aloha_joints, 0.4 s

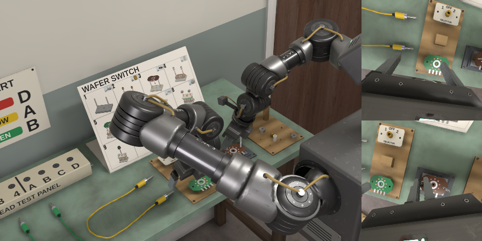R joints 100 2 -103 98 -67 -15 -22, 548 35 76, 38 19 -91, 45 -89 0, 11. L joints 115 30 -126 130 -61 -23 5, 500 228 77, 42 0 -91, 0 -100 0, 100. Torso joints 668. Base. Camera -419 842 1120, 67 -44 -60, -58 -81 -6
[2.001, 0.521, -2.191, 2.272, -1.073, -0.393, 0.079, 0.91, 1.743, 0.041, -1.800, 1.716, -1.170, -0.268, -0.377, 0.10, 0.668, 0.000, 0.000, 0.000]

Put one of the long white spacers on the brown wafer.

[1.998, 0.521, -2.192, 2.272, -1.072, -0.396, 0.078, 0.91, 1.706, 0.033, -1.848, 1.705, -1.122, -0.310, -0.389, 0.07, 0.669, 0.000, 0.000, 0.000]
